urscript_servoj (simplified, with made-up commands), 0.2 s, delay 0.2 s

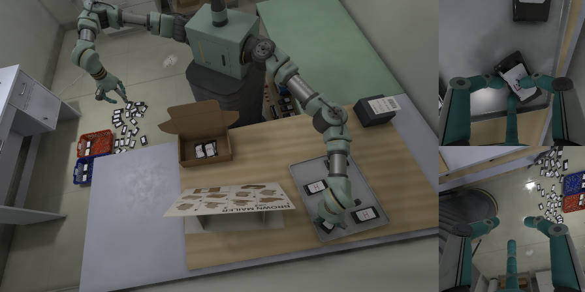R joints 128 52 -117 102 -103 108 -77, 465 -314 1059, 0 0 -100, -6 -100 0, 50, tips 0 -33 147, 28 16 147, -29 16 147. L joints 70 70 -69 51 -135 96 27, 456 720 855, 6 20 -98, 26 94 21, 30, tips 0 23 132, 20 -12 132, -20 -11 132. Torso joints 326. Base. Camera 698 496 1785, -30 -32 -90, -52 84 -13
right: servoj([2.2265, 0.9154, -2.0398, 1.7833, -1.7901, 1.8928, -1.3446])
right: rq_move(165)
right: set_thumb([0.000, -0.033, 0.147])
right: set_index([0.028, 0.016, 0.147])
right: set_middle([-0.029, 0.016, 0.147])
left: servoj([1.2201, 1.2150, -1.2089, 0.8838, -2.3579, 1.6687, 0.4675])
left: rq_move(202)
left: set_thumb([0.000, 0.023, 0.132])
left: set_index([0.020, -0.012, 0.132])
left: set_middle([-0.020, -0.011, 0.132])
set_torso([0.326])
set_base([0.000, 0.000, 0.0000])

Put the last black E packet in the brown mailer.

right: set_thumb([0.000, -0.034, 0.147])
right: set_index([0.028, 0.017, 0.148])
left: servoj([1.2253, 1.2077, -1.2091, 0.8599, -2.3573, 1.6659, 0.4522])
left: rq_move(223)
left: set_thumb([0.000, 0.018, 0.133])
left: set_index([0.013, -0.008, 0.132])
left: set_middle([-0.014, -0.008, 0.132])
set_base([0.000, 0.000, -0.0003])
